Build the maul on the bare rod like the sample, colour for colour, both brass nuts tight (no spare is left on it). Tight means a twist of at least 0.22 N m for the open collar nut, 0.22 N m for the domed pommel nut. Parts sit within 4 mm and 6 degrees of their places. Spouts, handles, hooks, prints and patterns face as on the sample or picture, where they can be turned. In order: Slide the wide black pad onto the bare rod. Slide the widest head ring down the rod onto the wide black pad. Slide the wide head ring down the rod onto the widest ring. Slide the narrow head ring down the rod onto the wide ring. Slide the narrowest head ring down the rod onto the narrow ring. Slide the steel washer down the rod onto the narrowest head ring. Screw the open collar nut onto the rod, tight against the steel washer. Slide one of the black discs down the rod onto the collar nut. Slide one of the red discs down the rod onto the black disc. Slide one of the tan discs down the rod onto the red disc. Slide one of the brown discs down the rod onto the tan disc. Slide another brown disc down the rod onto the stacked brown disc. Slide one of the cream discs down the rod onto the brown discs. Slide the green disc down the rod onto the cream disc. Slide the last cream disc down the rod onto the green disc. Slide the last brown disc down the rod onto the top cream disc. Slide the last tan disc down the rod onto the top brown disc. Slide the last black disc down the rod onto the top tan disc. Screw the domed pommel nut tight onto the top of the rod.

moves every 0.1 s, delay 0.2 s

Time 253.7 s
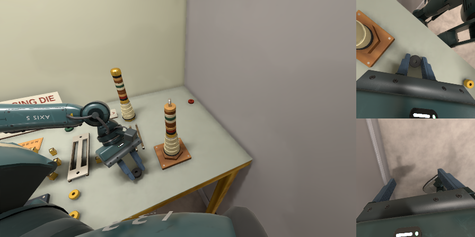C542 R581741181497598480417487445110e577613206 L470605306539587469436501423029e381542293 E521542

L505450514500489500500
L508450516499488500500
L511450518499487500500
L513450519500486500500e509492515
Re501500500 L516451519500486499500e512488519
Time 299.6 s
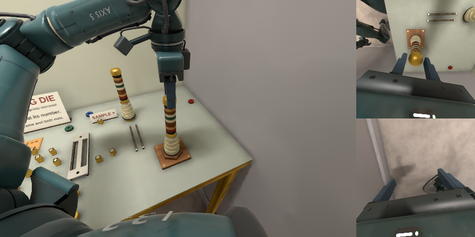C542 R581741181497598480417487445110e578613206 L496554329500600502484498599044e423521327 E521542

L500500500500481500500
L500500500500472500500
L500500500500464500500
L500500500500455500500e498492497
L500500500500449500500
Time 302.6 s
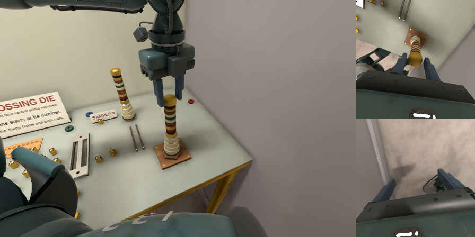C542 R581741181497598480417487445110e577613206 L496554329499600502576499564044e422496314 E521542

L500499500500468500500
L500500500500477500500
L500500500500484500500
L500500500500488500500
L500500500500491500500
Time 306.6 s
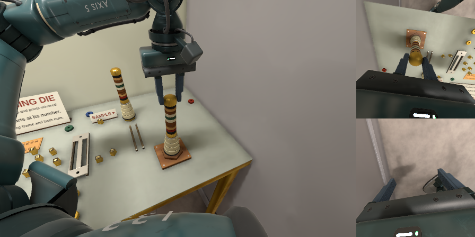C542 R581741181497598480417487445110e578613206 L496554329500600502402500480035e422515324 E521542

L500500500500551500500
L500500500500546500500
L500500500500538500500e501503501
L500500500500528500500
L500500499500522500500
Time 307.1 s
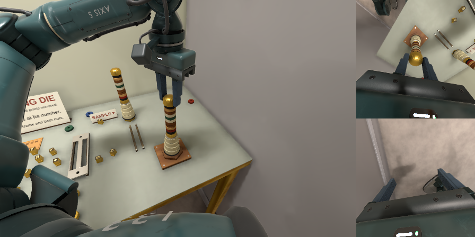C542 R581741181497598480417487445110e578613206 L496554329500600502428499569036e423519326 E521542

L500500500500519500500
L500500500500518500500
L500500500500517500500
L500500500500514500500
L500500500500509500500
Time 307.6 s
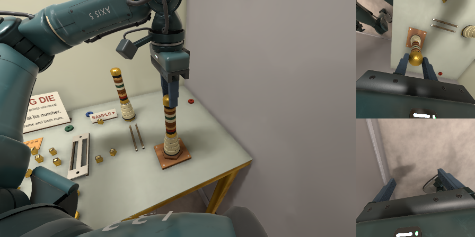C542 R581741181497598480417487445110e578613206 L496554329500600502462498592035e423521327 E521542

L500500500500506500500
L500500500500505500500
L500500500500505500500
L500500500500504500500
L500500500500503500500
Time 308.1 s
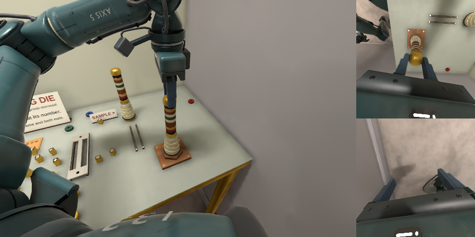C542 R581741181497598480417487445110e578613206 L496554329500600502478498597035e423522327 E521542

L500500500500502500500
hold
hold
L500500500500500500510
hold
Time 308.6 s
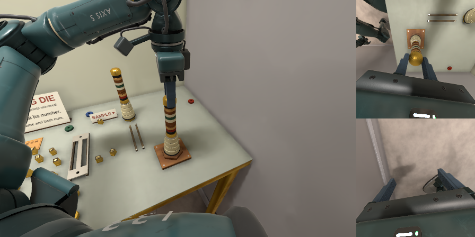C542 R581741181497598480417487445110e578613206 L496554329500600502482498598034e424522327 E521542

hold
hold
L500500500500498500500
L500500500500491500500
L500500500500482500500e498494498
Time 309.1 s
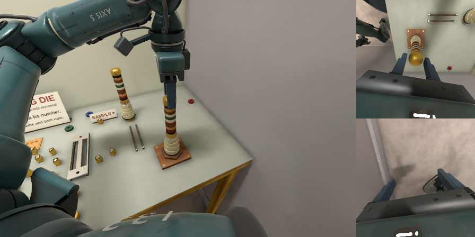C542 R581741181497598480417487445110e578613206 L496554329500600502482498598044e424522327 E521542

L500500500500473500500
L500500500500465500500
L500501500500457500500
L500500500500453500500
L500500500500457500500e498492497
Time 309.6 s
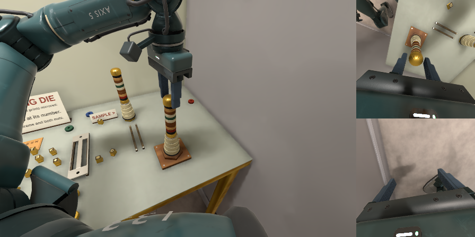C542 R581741181497598480417487445110e577613206 L496554329500600502439499579044e423520326 E521542

L500500500500465500500
L500500500500474500500
L500500500500481500500
L500500500500486500500
L500500500500490500500
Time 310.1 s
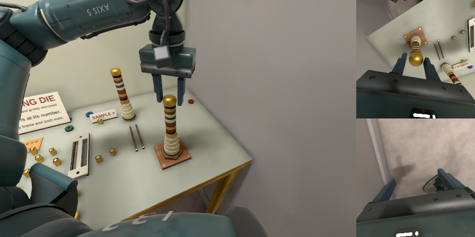C542 R581741181497598480417487445110e577613206 L496554329500600502403499524044e422517325 E521542

hold
hold
hold
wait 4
L500500501500500500482
hold
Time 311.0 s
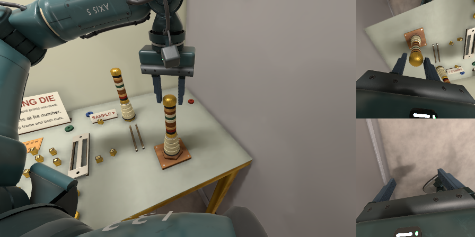C542 R581741181497598480417487445110e577613206 L496554329500600502401500512044e422517325 E521542

hold
hold
hold
L500500500500502500500
L500500500500504500500
L500500499500507500500
